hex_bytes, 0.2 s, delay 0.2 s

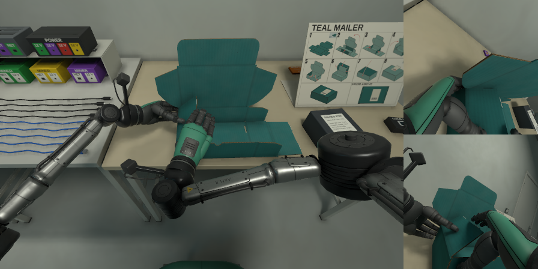R -31 391 341, 2 64 76, 38 -71 59, 96, tips 14 -11 122, 21 106 124, 4 107 125, -13 107 122, -28 104 102. L -64 413 433, 96 26 -7, 4 -39 -92, 96, tips 16 11 123, 21 -106 124, 4 -107 125, -12 -107 121, -28 -104 103. Base. Head 0 42. Camera 1279, 0 77 64, 100 0 0

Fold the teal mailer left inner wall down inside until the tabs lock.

800800800800800800000800800800800800800800800800800800800800800800800800800800800800000800800800800800800800800800800800800800800800800800800800800
